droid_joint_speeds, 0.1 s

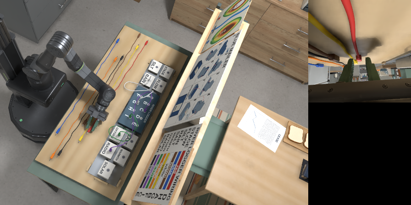R joints -3 36 97 -60 71 -51, 536 -190 36, -3 -82 -57, 100 -3 0, 26. Torso joints 305. Base. Camera 859 -644 1667, -4 43 -90, 90 41 16

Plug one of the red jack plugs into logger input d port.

[0.00, 0.00, 0.00, 0.00, 0.00, -0.01, 0.77, 0.000, 0.000, 0.000, 0.00]
